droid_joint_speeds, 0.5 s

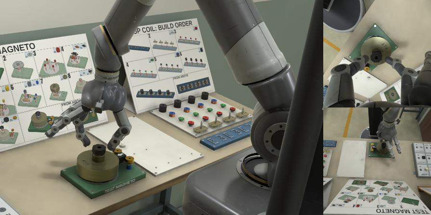R joints -33 30 -33 116 16 46 -69, 545 51 111, 3 2 -100, 78 63 4, 44, tips 0 -35 176, 30 125 157, 0 33 178, -30 124 157. Torso joints 789. Camera -412 871 778, 62 -68 -40, -70 -71 11

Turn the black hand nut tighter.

[0.06, 0.05, 0.07, 0.01, 0.05, -0.07, -0.09, 0.71, 0.000, 0.000, 0.000, 0.000, 0.000, 0.000, 0.000, 0.000, 0.000, 0.000, 0.000, 0.000, 0.000]
